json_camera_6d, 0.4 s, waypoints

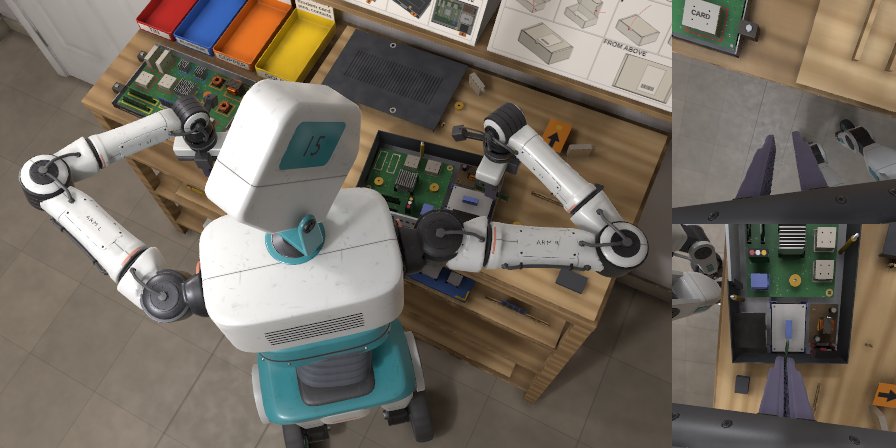R 343 -73 1485, 11 44 89, 47 -82 34, 3. L -266 -104 1583, 10 44 89, 99 2 -12, 26. Base. Camera 1448, -10 -44 -89
{"right": {"position": [0.343, -0.073, 1.485], "rotation": [-0.878, -0.377, 0.295, 0.466, -0.815, 0.345], "gripper": 0.003}, "left": {"position": [-0.266, -0.104, 1.583], "rotation": [0.069, -0.896, 0.439, 0.993, 0.017, -0.120], "gripper": 0.026}, "base": [0.000, 0.000, 0.000]}

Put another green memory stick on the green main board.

{"right": {"position": [0.192, -0.081, 1.505], "rotation": [-0.925, -0.289, 0.246, 0.365, -0.852, 0.375], "gripper": 0.000}, "left": {"position": [-0.266, -0.104, 1.583], "rotation": [0.069, -0.896, 0.439, 0.993, 0.017, -0.120], "gripper": 0.026}, "base": [0.000, 0.000, 0.000]}
